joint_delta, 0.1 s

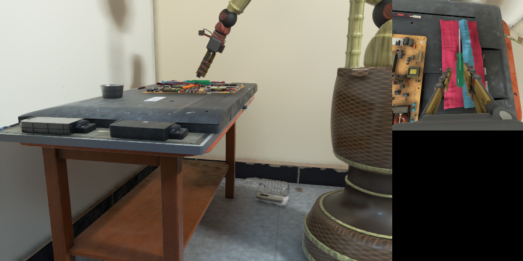R joints -46 41 3 93 13 14 148, 568 570 717, 30 38 -87, 89 -43 12, 33. Torso joints 8. Camera -1047 952 806, 95 -21 -22, -22 -98 -1

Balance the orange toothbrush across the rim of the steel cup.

R471469494524389513555500
